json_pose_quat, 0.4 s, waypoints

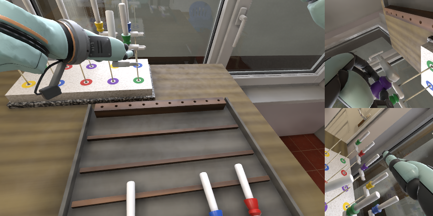R 700 -2 304, 23 18 -96, 60 75 28, 25, tips 46 87 63, 22 121 81, 3 129 86. L 653 38 199, 89 0 -45, -1 100 0, 10, tips 14 -23 91, 15 -52 92, 5 -37 53. Base. Head -9 23. Camera 291 -14 374, 69 -14 -71, -14 -99 6
{"right": {"position": [0.700, -0.002, 0.304], "rotation": [0.077, 0.334, 0.931, 0.124], "gripper": 0.025, "thumb": [0.046, 0.087, 0.063], "index": [0.022, 0.121, 0.081], "middle": [0.003, 0.129, 0.086]}, "left": {"position": [0.653, 0.038, 0.199], "rotation": [0.525, -0.002, 0.851, 0.001], "gripper": 0.010, "thumb": [0.014, -0.023, 0.091], "index": [0.015, -0.052, 0.092], "middle": [0.005, -0.037, 0.053]}, "base": [0.000, 0.000, 0.000], "head": [-0.150, 0.398]}

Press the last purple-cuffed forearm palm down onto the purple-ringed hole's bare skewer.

{"right": {"position": [0.756, 0.087, 0.304], "rotation": [0.139, 0.427, 0.884, 0.133], "thumb": [0.047, 0.087, 0.063], "index": [0.022, 0.121, 0.082], "middle": [0.003, 0.128, 0.087]}, "left": {"position": [0.737, 0.091, 0.251], "rotation": [0.669, -0.004, 0.743, 0.002], "gripper": 0.000, "thumb": [0.014, -0.027, 0.087], "index": [0.016, -0.044, 0.088]}}
